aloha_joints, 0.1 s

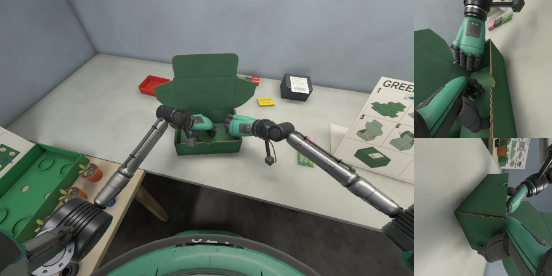R joints 26 39 -46 93 65 -28 -87, 539 -98 38, 75 4 -66, -5 100 0, 9, tips 14 34 124, 20 59 124, 4 57 124, -13 57 121, -28 64 109. L joints 23 12 -29 89 36 -66 -34, 491 29 17, 7 3 -100, -51 86 -1, 55, tips 14 -14 123, 20 -86 125, 4 -82 125, -12 -83 121, -28 -86 109. Torso joints 304. Base. Head 1 51. Camera 98 2 570, 58 1 -81, 2 -100 0
[0.400, 0.210, -0.510, 1.550, 0.631, -1.150, -0.597, 0.57, 0.014, -0.014, 0.123, 0.020, -0.086, 0.125, 0.004, -0.082, 0.125, -0.012, -0.083, 0.121, -0.028, -0.086, 0.109, 0.459, 0.677, -0.796, 1.629, 1.127, -0.492, -1.524, 0.09, 0.014, 0.034, 0.124, 0.020, 0.059, 0.124, 0.004, 0.057, 0.124, -0.013, 0.057, 0.121, -0.028, 0.064, 0.109, 0.304, 0.000, 0.000, 0.000, 0.024, 0.886]

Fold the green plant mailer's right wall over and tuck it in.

[0.400, 0.208, -0.512, 1.516, 0.636, -1.136, -0.615, 0.58, 0.015, -0.012, 0.125, 0.021, -0.082, 0.126, 0.004, -0.082, 0.125, -0.012, -0.084, 0.121, -0.028, -0.086, 0.109, 0.455, 0.673, -0.823, 1.583, 1.230, -0.425, -1.672, 0.08, 0.015, 0.034, 0.124, 0.020, 0.059, 0.124, 0.004, 0.058, 0.124, -0.013, 0.058, 0.121, -0.028, 0.065, 0.109, 0.303, 0.000, 0.000, 0.000, 0.024, 0.885]
